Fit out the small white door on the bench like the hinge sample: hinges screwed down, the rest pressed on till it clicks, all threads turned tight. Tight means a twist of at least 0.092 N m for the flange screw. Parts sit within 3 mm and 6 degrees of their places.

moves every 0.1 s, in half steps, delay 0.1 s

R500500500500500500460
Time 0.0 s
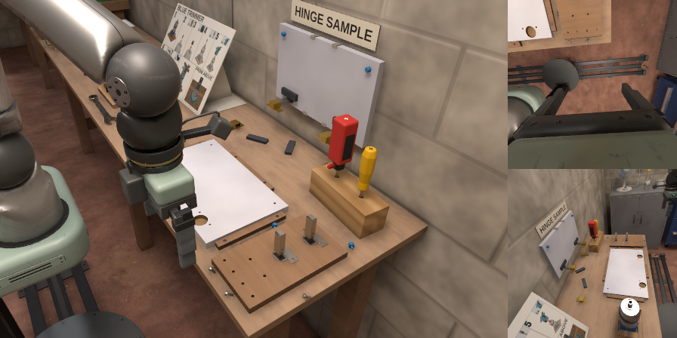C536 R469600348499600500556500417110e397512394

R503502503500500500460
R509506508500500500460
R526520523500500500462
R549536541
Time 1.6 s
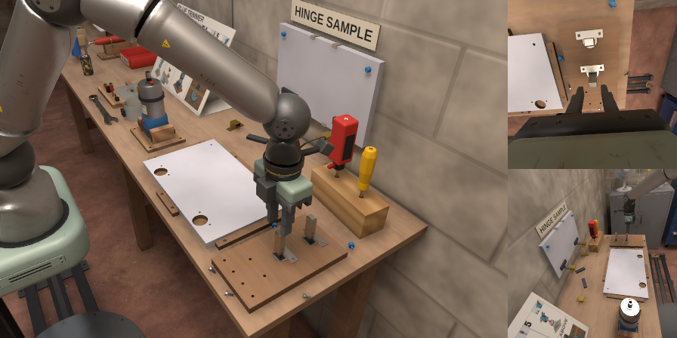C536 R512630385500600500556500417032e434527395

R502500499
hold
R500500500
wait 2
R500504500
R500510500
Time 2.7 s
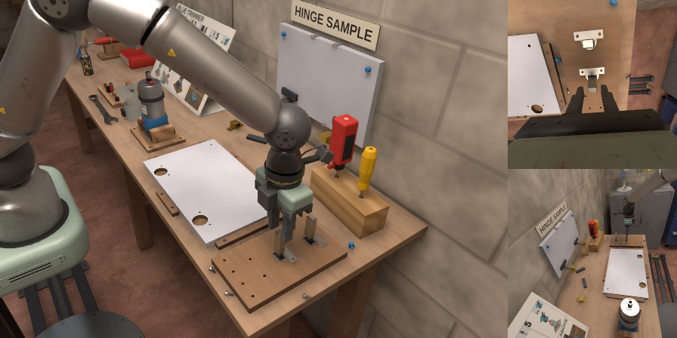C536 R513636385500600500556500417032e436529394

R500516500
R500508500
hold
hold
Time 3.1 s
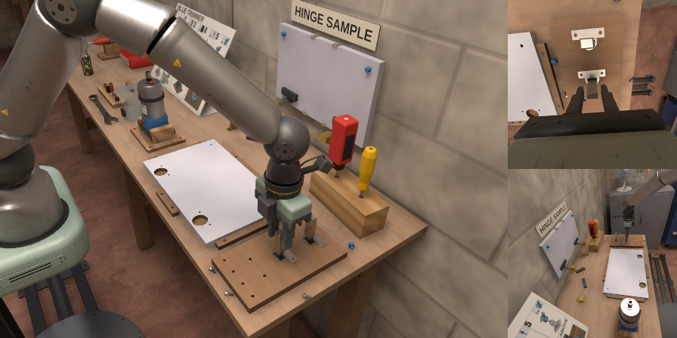C536 R513640385500600500556500417032e438531394

hold
R500498500500500500468
hold
R500500500
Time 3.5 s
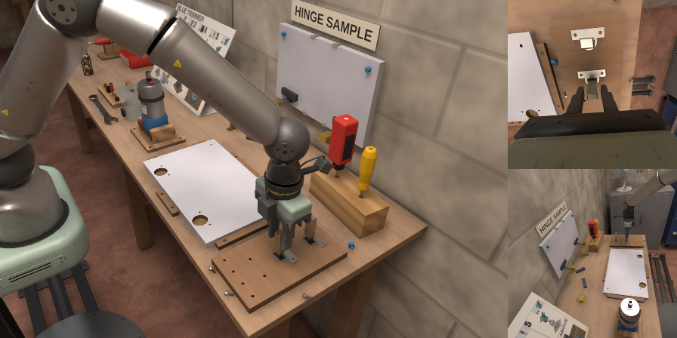C536 R513640385500600500556500417017e438531394

hold
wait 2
R500496500
R500490500
R496474501
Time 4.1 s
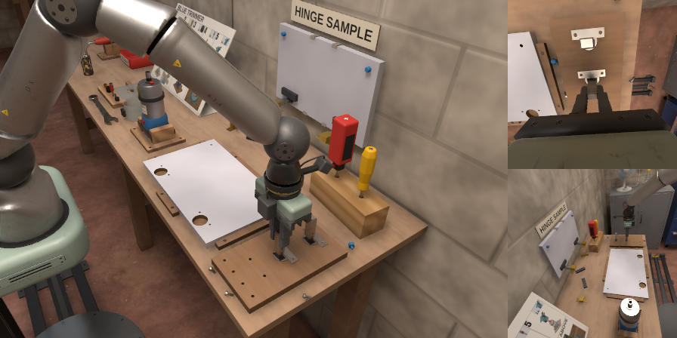C536 R513640385500600500556500417017e438531394

R487460506
R461460521
R434474536
R411488550
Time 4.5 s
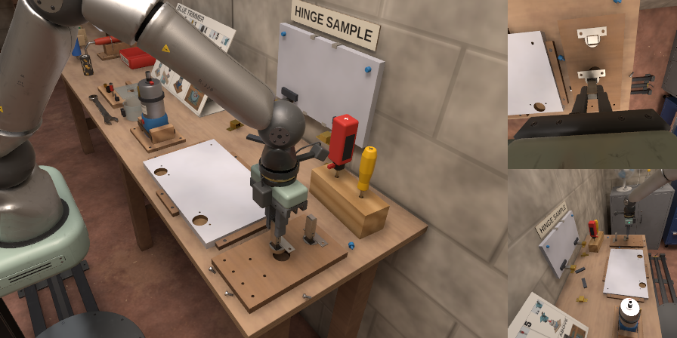C536 R509633387500600500556500417017e432526396

R398496556
R393500558
R395502557
R402504553
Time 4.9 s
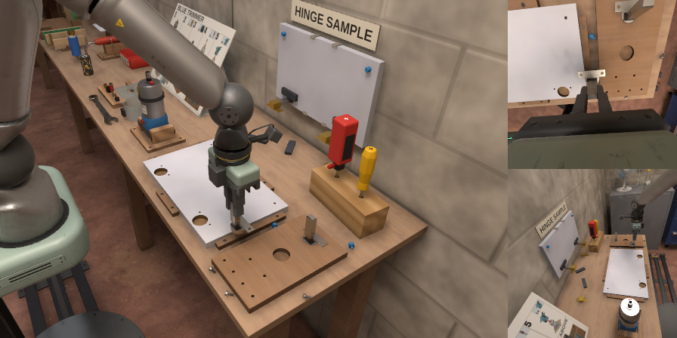C536 R487631399501600500556500417017e416517401

R414504545
R443506531
R471510516
R491508505
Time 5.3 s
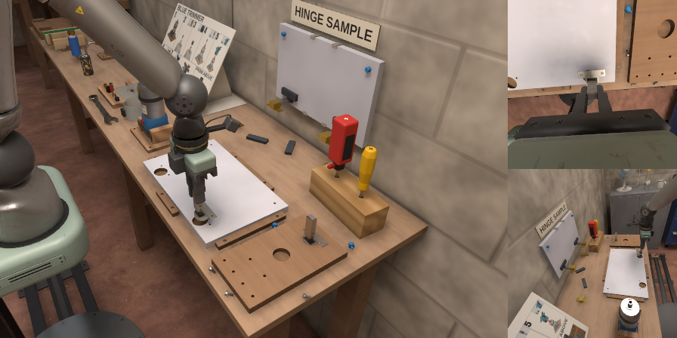C536 R469633409501600500556500417017e403512404

R498504501
hold
R502500499
hold
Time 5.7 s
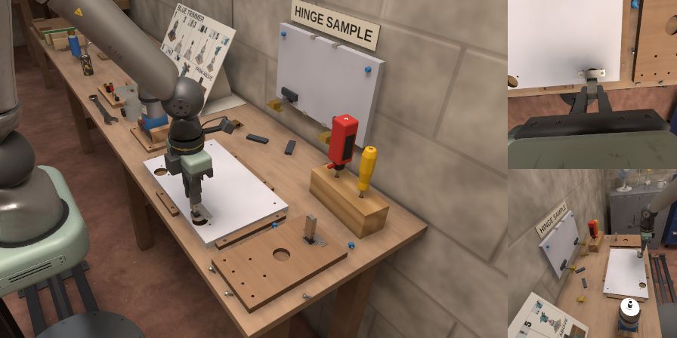C536 R468634409500600500556500417017e403512404

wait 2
R500502500
R502506499
R502514499
R503520501
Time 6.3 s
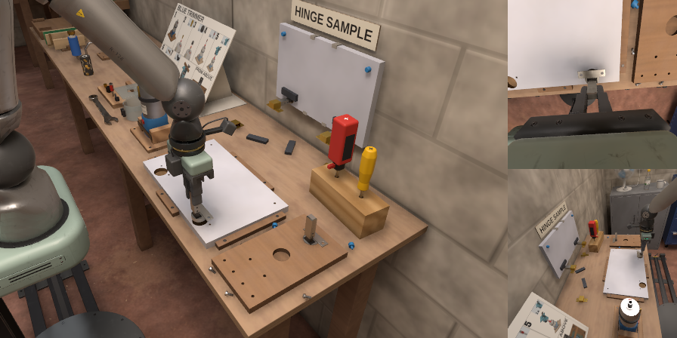C536 R468635409500600500556500417017e403513404

R503522501
R500520500
R500512500
R500506500
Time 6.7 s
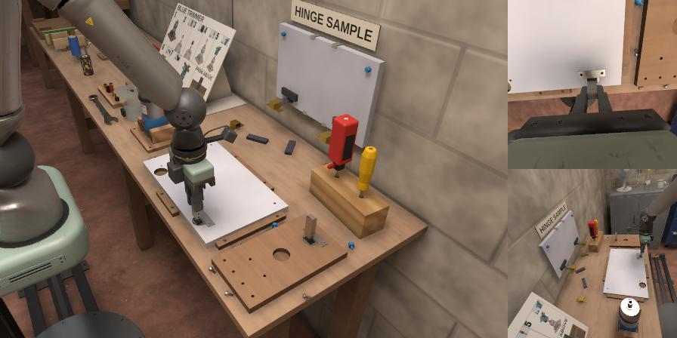C536 R469639409500600500556500417017e407514404

hold
hold
R500504500500500500517
hold
R500502500
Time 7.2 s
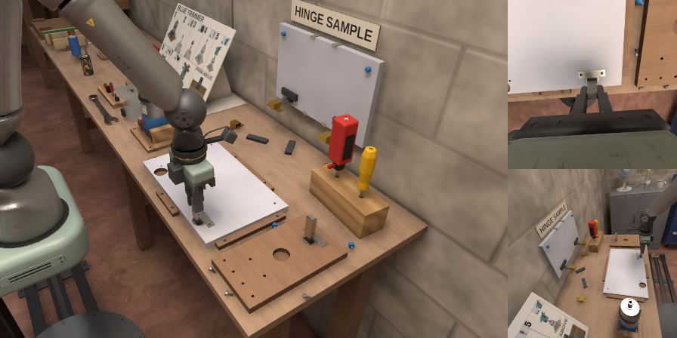C536 R469640409500600500556500417031e408514404

hold
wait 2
R500494500
R502486499
R508470498
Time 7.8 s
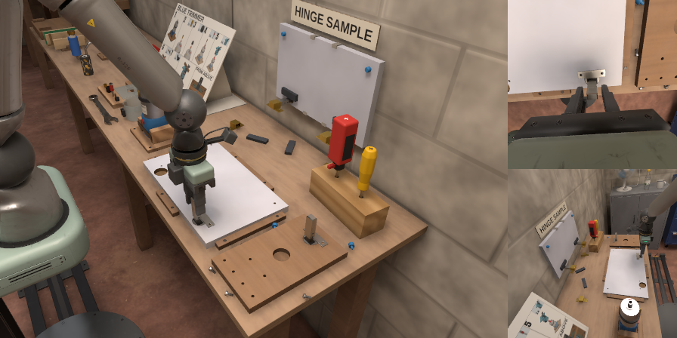C536 R469639409500600500556500417034e408514404

R520458496
R549464490
R579480485500500500497
R599492480
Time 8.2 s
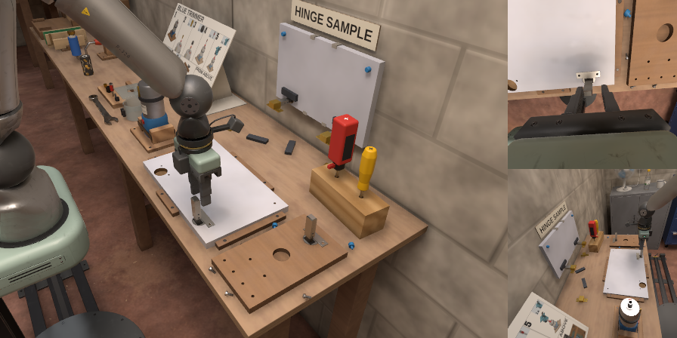C536 R474632408500600500556500417034e406513404

R605496479
R608498477
R608498477e577542483
R608500477
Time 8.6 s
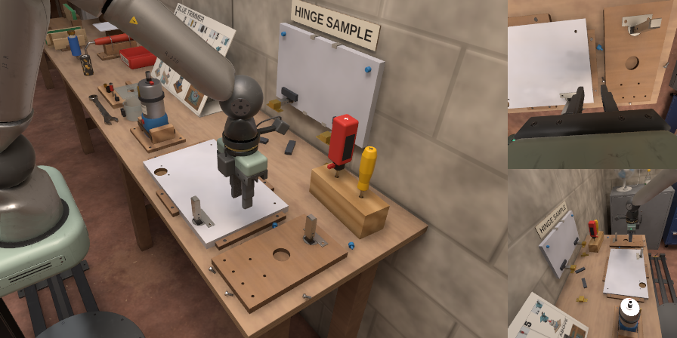C536 R497631404500600500556500417031e423520402

R606500478
R601498480
R587498482
R560500489
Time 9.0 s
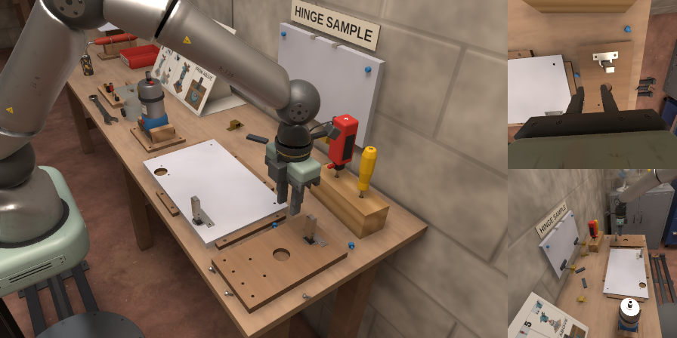C536 R520630399500600500556500417031e439531399

R530500495
R510498499
R502500499
hold
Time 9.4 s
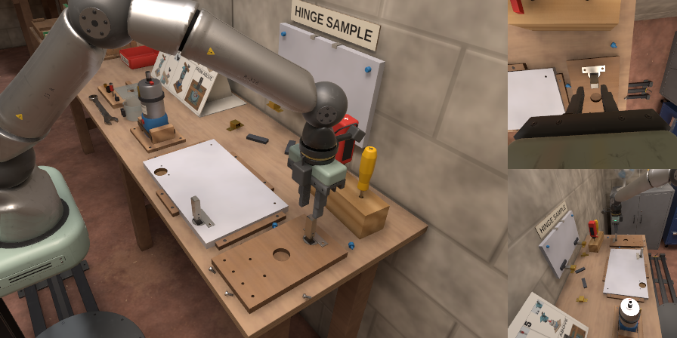C536 R529630397500600500556500417031e445536399

R500500500
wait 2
R502504499
R503510497
R503526495501500502500
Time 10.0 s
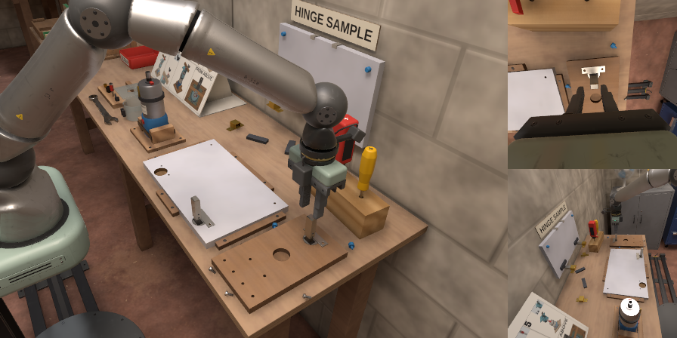C536 R529631397500600500556500417031e445537399

R503538495
R503538497
R502530499
R500518500
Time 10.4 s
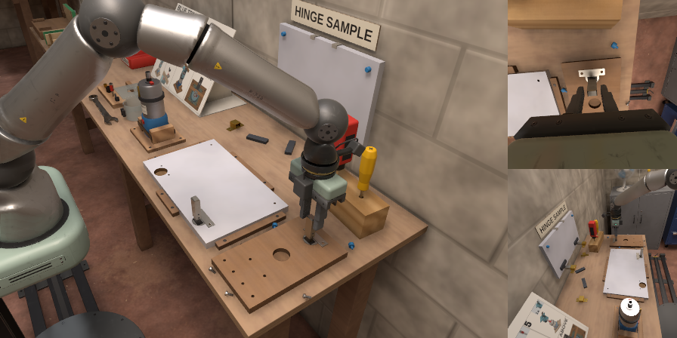C536 R529638396499600500556501417031e448540398

R500508500
hold
hold
hold
R500500500500500500469
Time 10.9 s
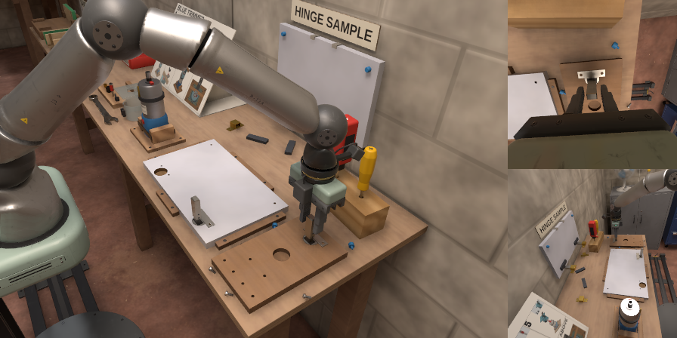C536 R530640396500600500556501417031e449540398

hold
hold
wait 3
R498496501
R498490501
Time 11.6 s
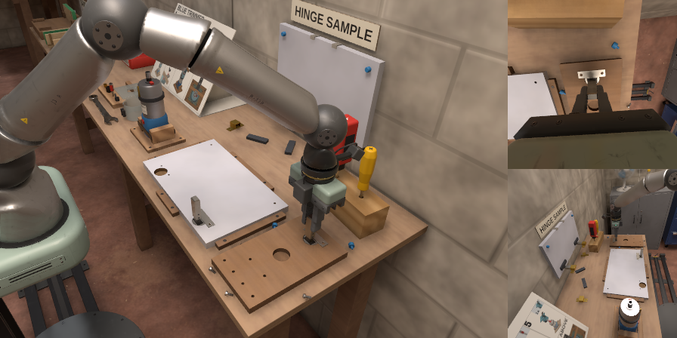C536 R530640396500600500556500417017e449540398

R495472504
R488458508
R460462526
R434474543
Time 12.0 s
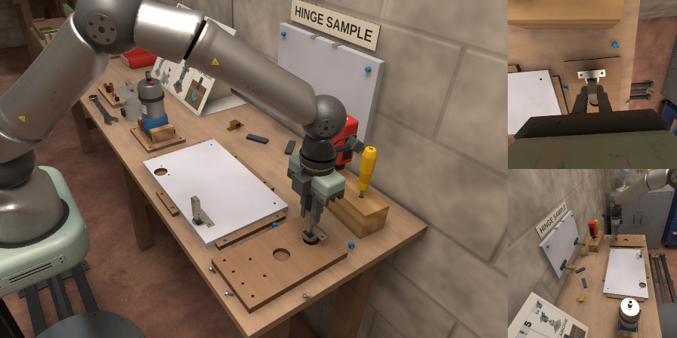C536 R528634397500600500556500417017e446538398

R412486558
R399496564
R394500568
R394500568
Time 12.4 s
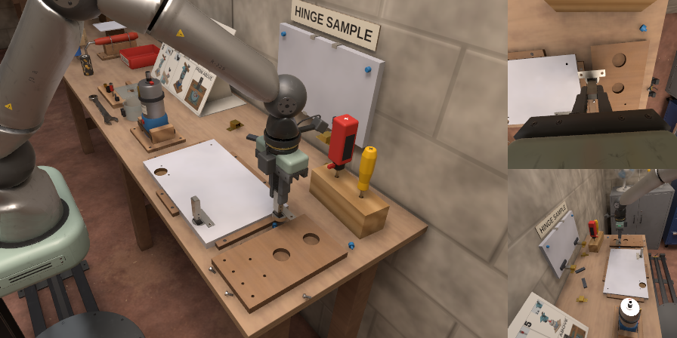C536 R510631409500600500556500417017e432526403

R394500568
R394500568
R396500568
R394500568
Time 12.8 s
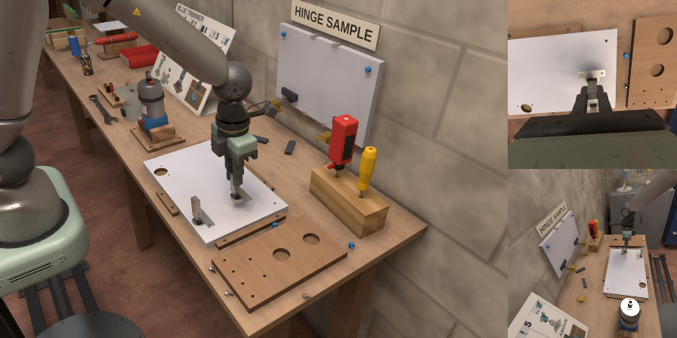C536 R486631424500600500556500417017e416517408

R394500568
R394500568
R396500568
R397500565
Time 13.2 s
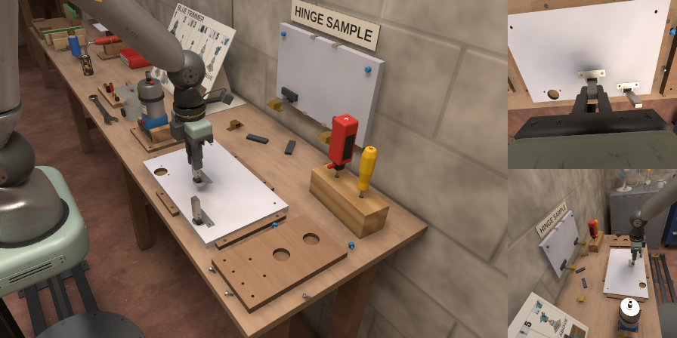C536 R463632439500600500556500417017e401512411

R402502561
R415504555
R443506538
R471508520
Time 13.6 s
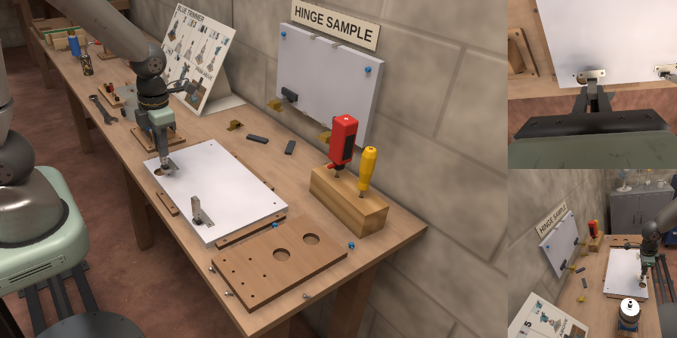C536 R442632452500600500556500417017e390511412

R492508507
R499506503
hold
hold
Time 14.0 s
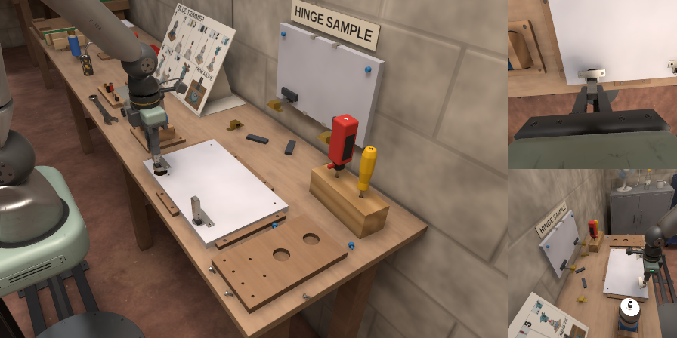C536 R438634455500600500556500417017e390511412

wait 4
R500504500
R502510499
R502516499
R500518500
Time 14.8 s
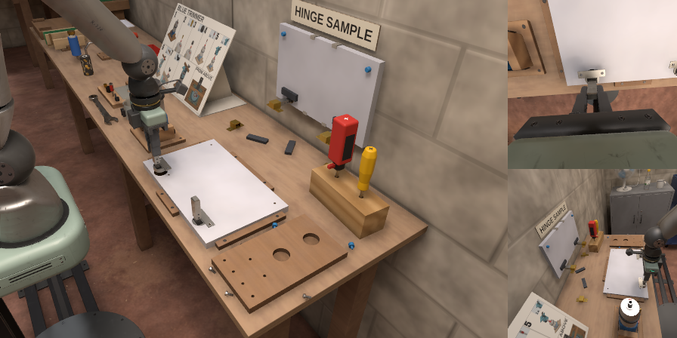C536 R438635455500600500556500417017e392511413

R500518500
R500514500
R500512500
R500508500
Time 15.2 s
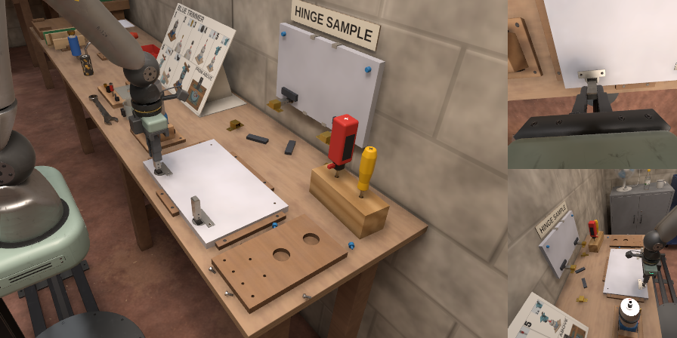C536 R438639455500600500556500417017e395511414

R500504500
hold
hold
R500504500500498500517
hold
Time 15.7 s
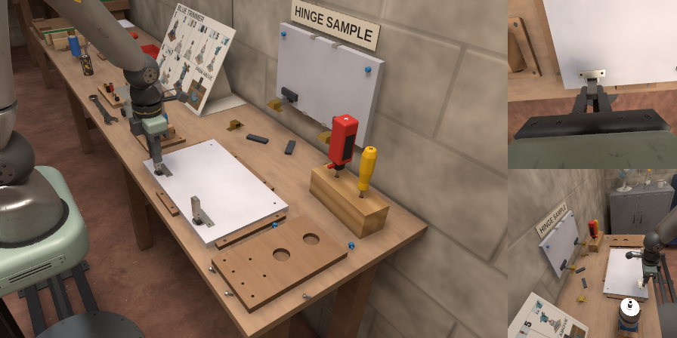C536 R438639455500600500556500417019e396512415

R500502500500500500500
hold
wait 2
R500494500
R500484500
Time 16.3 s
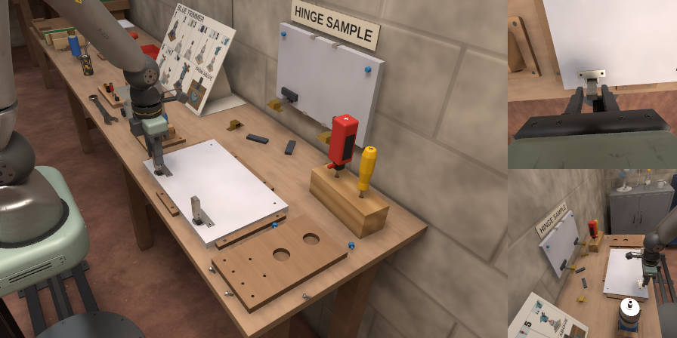C536 R438640455500600500557500418034e396512415

R502460499
R506442494500502500500
R522446476502506499500
R541462457501510497479
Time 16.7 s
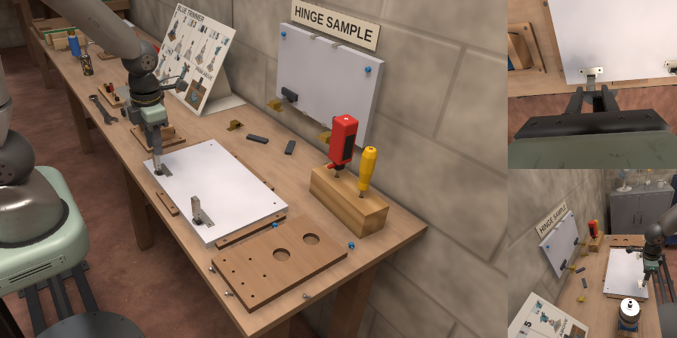C536 R439630454500600500556500417034e389510412

R559486437501514497500
R573506421501518497500
R582518415501520497500
R581518413501520496500
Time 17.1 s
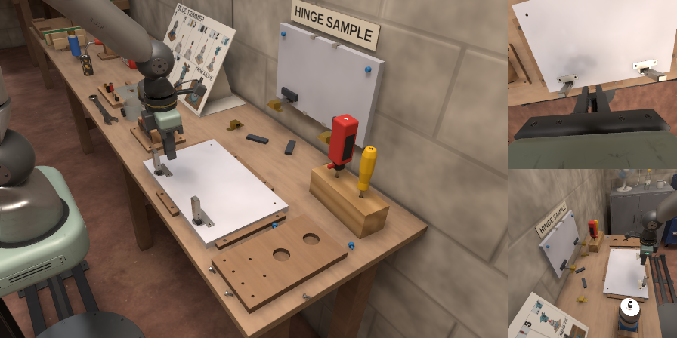C536 R453628439502600502546501411013e389510409

R579518413501520496500
R580518415501520496500
R582518415499520496500
R581518413499520496500
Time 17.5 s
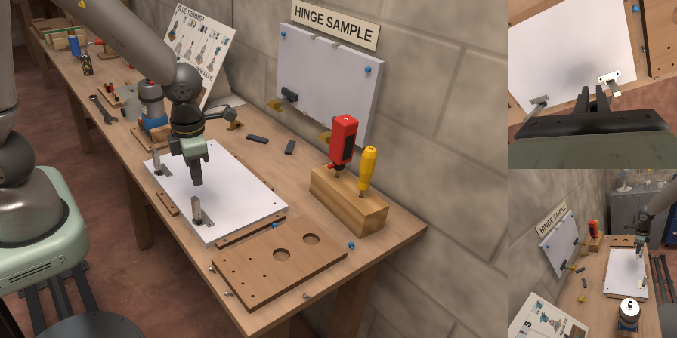C536 R471632420505600502532501405013e400512408

R580518415501518496500e564518477
R580518415501520496500
R579518413501520496500
R580518415500520494500
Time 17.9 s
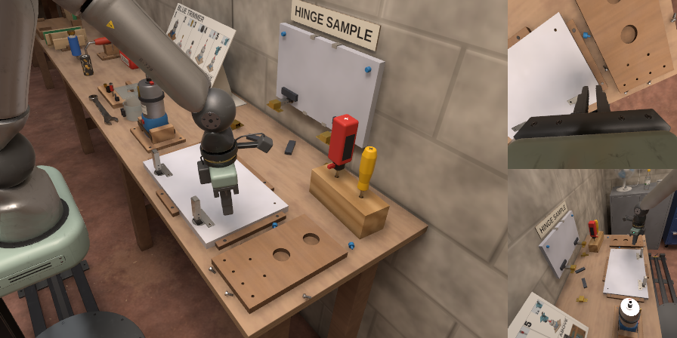C536 R489636401507600502517501401013e415516404

R580518415498520494500
R580518415499520496500
R580518415501518496500
R578516416501518496500
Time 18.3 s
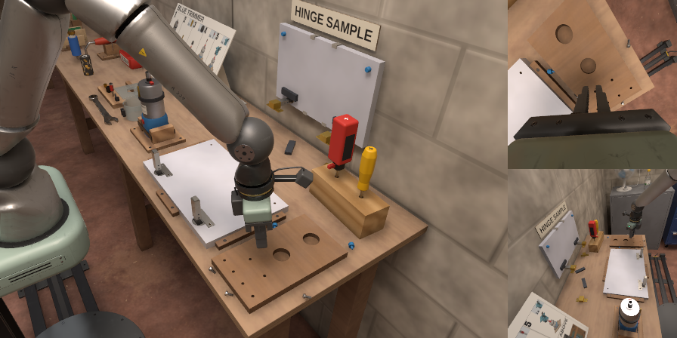C536 R506640382510599500502500400013e429524398

R573516420499518496500
R566518430498516494500
R545516452499512496500
R525514473499508498500
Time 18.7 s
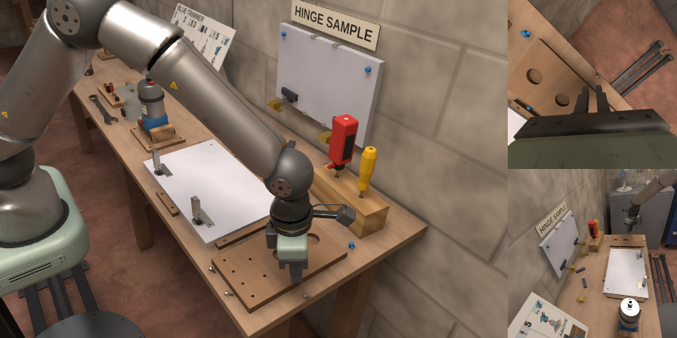C536 R521644365513599499489500401013e442534391

R511508490
R503504497
hold
hold
hold
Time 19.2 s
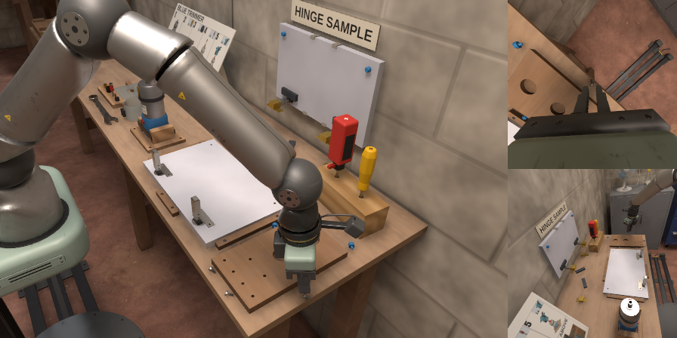C536 R523646363514599498487500401013e445537389

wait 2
R501504502
R501508502
R501514502
R498520501
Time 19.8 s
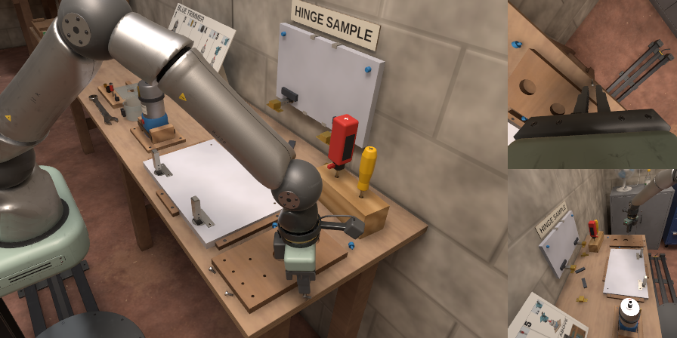C536 R524647364514599498487500401013e445537389

R498520501
R500518500
R500516500
R500514500
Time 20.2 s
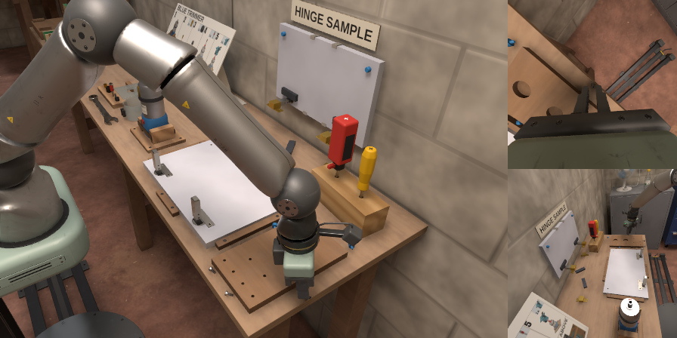C536 R523651364514599498487500401013e446539389

R500510500
hold
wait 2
R500502500
R500504500
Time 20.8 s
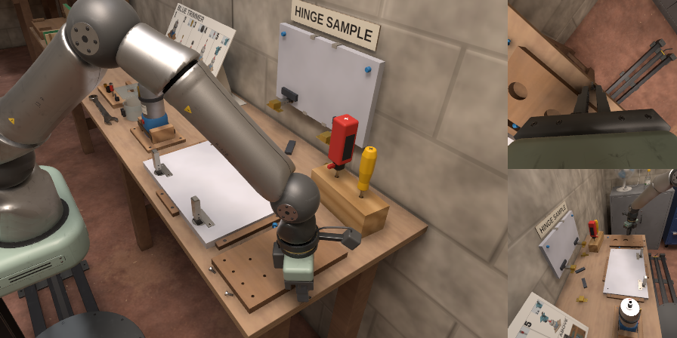C536 R523653364514599498487500401013e447540389

R500508500
R500510500
R500508500
R500504500
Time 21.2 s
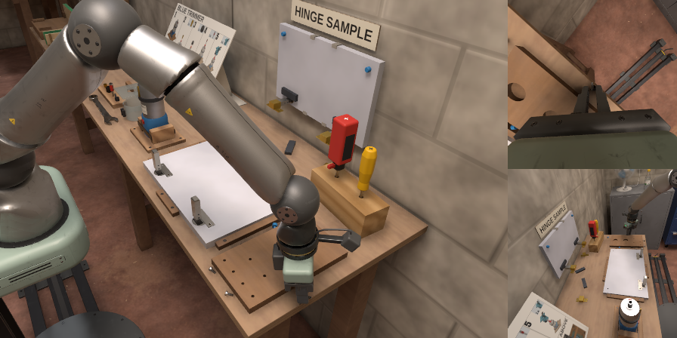C536 R523654364514599498487500401013e448541388

R500504500
hold
hold
R500504500500500500487
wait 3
